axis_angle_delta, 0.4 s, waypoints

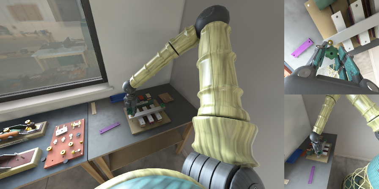R 614 -279 145, 0 0 -100, -82 -57 0, 34. Base. Camera 121 -48 757, 65 -43 -63, -55 -83 0

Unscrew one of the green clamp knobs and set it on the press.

position: -4.7 1.6 -4.0; rotation: 0.00 0.01 -1.00 36.5; gripper: 2.5
base: 0.0 0.0 0.0
